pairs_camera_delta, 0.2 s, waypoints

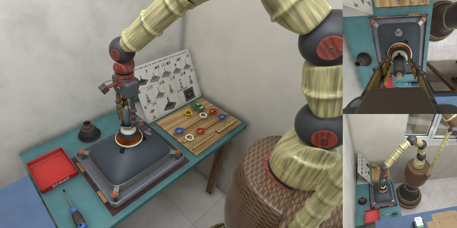R -165 16 905, -5 77 63, 67 50 -55, 53. Base. Camera 834, 5 -77 -63

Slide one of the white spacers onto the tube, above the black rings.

position x=+27 y=-19 z=+15 rotation rx=+0.0 ry=+0.0 rz=+0.1 | base forward=+0 left=+0 turn_left=+0.0
